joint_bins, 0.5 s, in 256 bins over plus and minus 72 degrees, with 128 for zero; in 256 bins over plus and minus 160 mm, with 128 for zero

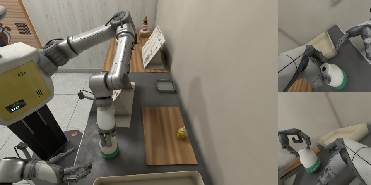R joints 3 20 -9 132 -138 53 -124, 490 -33 82, 21 89 -39, 97 -17 14, 104, tips 9 -10 133, 25 112 135, 7 113 135, -11 113 131. L joints 107 63 -102 113 -94 37 -146, 547 75 137, 1 1 -100, -72 70 0, 40, tips 14 -23 134, 26 -78 135, 6 -79 135, -11 -46 60. Torso joints 626. Camera 803 -127 668, -36 65 -67, 85 52 4

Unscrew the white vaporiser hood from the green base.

127 122 120 123 119 123 126 255 128 128 128 128 128 128 128 128 128 128 128 128 125 123 128 134 121 123 128 61 128 128 128 128 128 128 128 128 128 128 128 128 128
